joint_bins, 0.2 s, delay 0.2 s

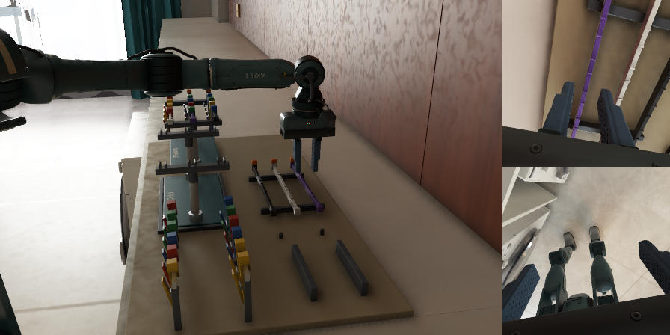R joints 112 39 -89 109 -69 98 -108, 395 -133 258, 0 0 -100, 0 -100 0, 110. L joints 64 73 -56 42 -101 90 -79, 390 702 76, 0 0 -100, -72 -69 0, 27. Torso joints 490. Base. Camera 878 -189 481, -54 75 -37, 82 58 -2

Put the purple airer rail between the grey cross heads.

128 128 128 128 128 128 128 255 126 128 128 128 129 126 128 63 128 128 128 128
